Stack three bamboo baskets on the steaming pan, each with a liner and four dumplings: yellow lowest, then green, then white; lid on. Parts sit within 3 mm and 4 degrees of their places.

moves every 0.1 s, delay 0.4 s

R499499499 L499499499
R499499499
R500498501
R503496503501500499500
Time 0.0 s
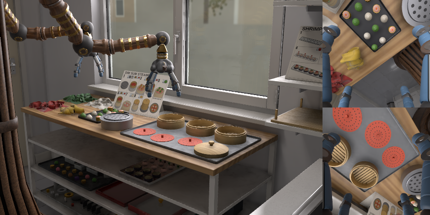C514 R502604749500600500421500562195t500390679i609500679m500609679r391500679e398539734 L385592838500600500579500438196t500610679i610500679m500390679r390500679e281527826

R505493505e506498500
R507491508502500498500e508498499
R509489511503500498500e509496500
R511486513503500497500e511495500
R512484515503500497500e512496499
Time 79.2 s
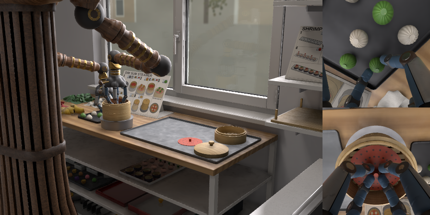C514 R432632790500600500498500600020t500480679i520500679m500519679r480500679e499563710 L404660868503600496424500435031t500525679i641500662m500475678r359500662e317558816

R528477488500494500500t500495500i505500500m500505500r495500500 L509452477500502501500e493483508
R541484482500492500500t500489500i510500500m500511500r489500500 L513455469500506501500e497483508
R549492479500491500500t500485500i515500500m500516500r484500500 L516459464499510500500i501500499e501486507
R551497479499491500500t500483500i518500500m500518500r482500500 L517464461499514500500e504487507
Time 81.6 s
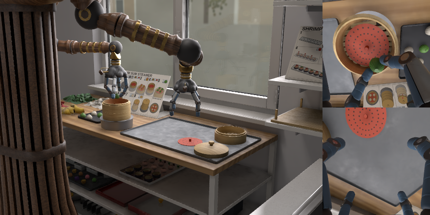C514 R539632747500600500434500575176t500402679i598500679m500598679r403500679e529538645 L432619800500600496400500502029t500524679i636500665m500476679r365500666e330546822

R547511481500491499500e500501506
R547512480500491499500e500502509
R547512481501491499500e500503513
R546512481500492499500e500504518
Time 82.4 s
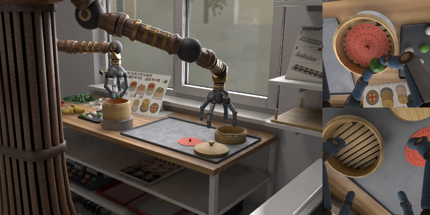C514 R579643731499600500417499556176t500402679i598500679m500598679r403500679e529538646 L432619800500600496400500502029t500524679i636500665m500476679r365500666e329546822

hold
hold
hold
hold
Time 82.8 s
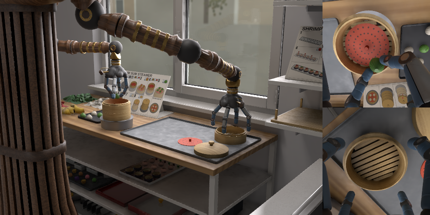C514 R594647726499600500412499548176t500402679i598500679m500598679r403500679e529539651 L432619800500600496400500502029t500524679i636500665m500476679r365500666e329546822

hold
R497498501 L497499500
R497497501
hold
hold
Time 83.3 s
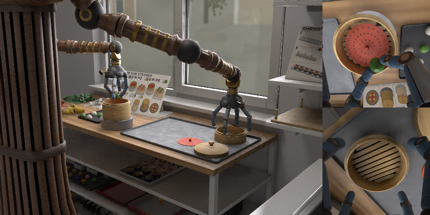C514 R594647725500600500412500548176t500402679i598500679m500598679r403500679e529539651 L432619800500600496400500502029t500524679i636500665m500476679r365500666e329546822

hold
Rt500498500i502500500m500502500r497500500 L500506500
Rt500496500i504500500m500505500r495500500 L500512500
L499516499e503504498
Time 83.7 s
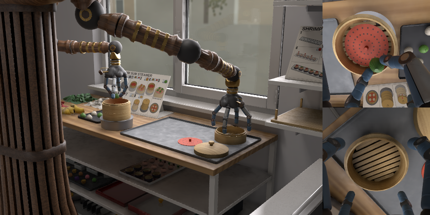C514 R594647726500600500412500548176t500402679i598500679m500598679r403500679e529539651 L432619800500600496400500502029t500524679i636500665m500476679r365500666e329546822

L498518500
L498516500
L499512499
L498507500
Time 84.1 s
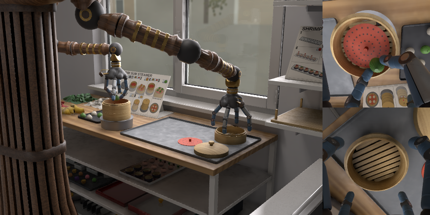C514 R594647726500600500412500548183t500399679i601500679m500601679r399500679e529539651 L432623800500600495400500502029t500524679i636500665m500476679r365500666e329547821

L498504500m500502500
Lt500499500m500501500
Lt500501500m500499500
Lt500502500m500499499
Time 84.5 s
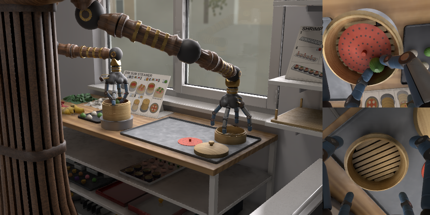C514 R594647726500600500412500548186t500398679i603500679m500603679r397500679e529539651 L432630800500600496400500502029t500524679i636500665m500476679r365500666e330550820

Lt500503500m500498500
Lt500503500m500497500
Lt500503500m500497500
Lt500503500i504500497r495500497
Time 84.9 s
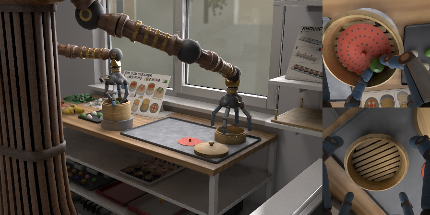C514 R594647726500600500412500548186t500398679i603500679m500603679r397500679e529539651 L432630800500600496400500502030t500524679i636500665m500475679r365500666e329550820

Li507500495r493500494
Lt500501500i507500494r493500494
L499498499i505500496r497500497
L499488499m500499500r498500498
L498476501i502500499r495500495
L497463506501497500500i501500499r494500495
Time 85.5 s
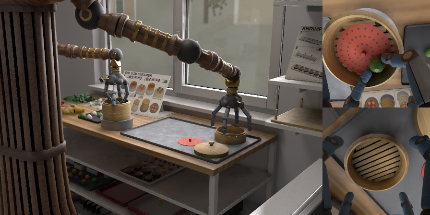C514 R594647726500600500412500548186t500398679i603500679m500603679r397500679e529539651 L432630800500600496400500502038t500529679i639500663m500472679r359500662e329550820

L497457511501493500500i501500499r493500494e500479509
L494464524501492500500i501500499r493500494
L492476536501492501500
L490491546501491500500r497500497
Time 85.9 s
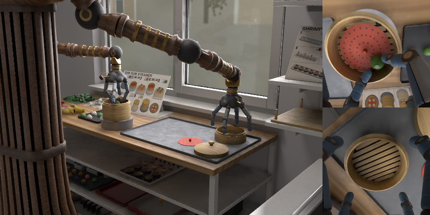C514 R594647726500600500412500548186t500398679i603500679m500603679r397500679e529539651 L432625800500600496400500502039t500529679i644500659m500471679r362500664e329548821

L489504551501490500500
L488513552501490500500e494498501
L489518550502491500500r497500497
R499499499 L489522549503491500500
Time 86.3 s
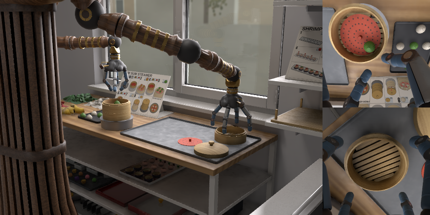C514 R594647726500600500412500548186t500398679i603500679m500603679r397500679e529539651 L430610813500600498401500489039t500529679i646500657m500471679r355500659e325540824

L490526547502491500500
L490529545502491500500
L491532543503490500500e511508497
L491536540503490501500e514508496
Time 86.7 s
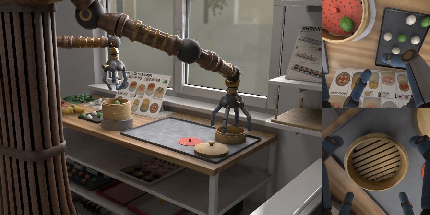C514 R594647726500600500412500548186t500398679i603500679m500603679r397500679e529539651 L426615833500600499403500477039t500529679i646500657m500471679r357500660e322540825

L492538535503491501500e517510495
L495539523503492500500
L497539512502493500500
L498535503502494500500
